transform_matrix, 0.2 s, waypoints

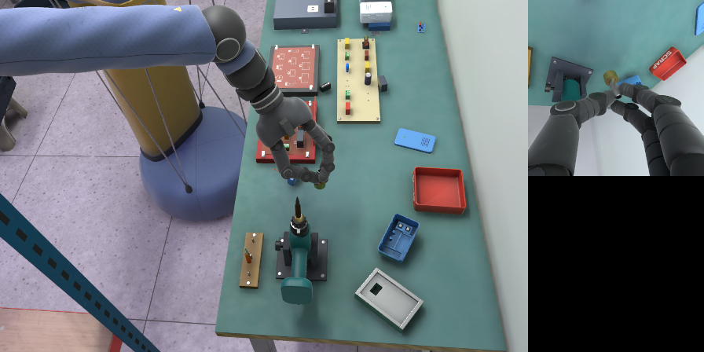R 824 -320 947, 57 1 -82, 45 83 33, 0, tips 0 -13 176, 15 13 178, -15 2 175. Base. Camera 1122 -799 1712, -41 43 -80, 81 57 -10
matrix: -0.689 0.449 0.569 0.824 0.555 0.832 0.015 -0.320 -0.467 0.326 -0.822 0.947; gripper: 0.000; thumb: 0.000 -0.013 0.176; index: 0.015 0.013 0.178; middle: -0.015 0.002 0.175
base: 0.000 0.000 0.000

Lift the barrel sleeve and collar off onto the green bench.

matrix: -0.708 0.421 0.567 0.823 0.533 0.846 0.037 -0.321 -0.464 0.328 -0.823 0.863; thumb: 0.000 -0.004 0.171; index: 0.015 0.001 0.173; middle: -0.015 0.001 0.175
base: 0.001 0.000 0.000
